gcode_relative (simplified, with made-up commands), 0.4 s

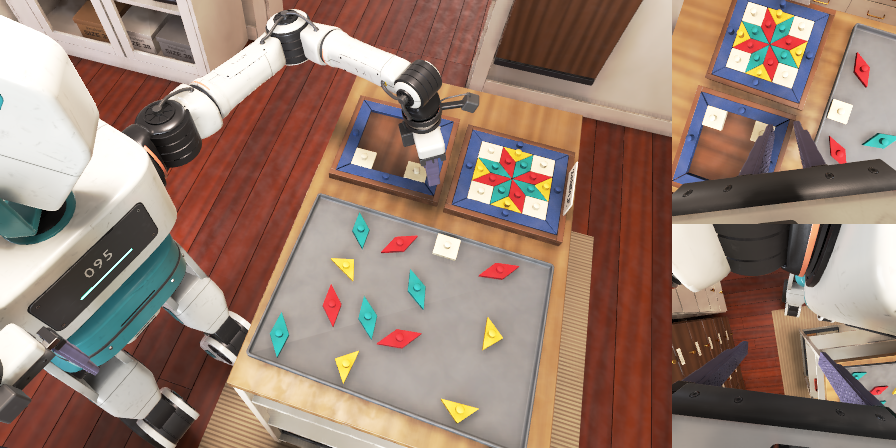R 213 -181 226, 0 0 -100, 0 100 0, 128. L 421 559 98, 19 17 -97, 67 -75 0, 36. Base. Camera 599 -66 936, -28 42 -86, 83 56 1

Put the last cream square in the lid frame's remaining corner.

T2 G91 G1 X66.1 Y-56.4 Z-3.4 A-0.1 B-0.1 C12.3 S36.2
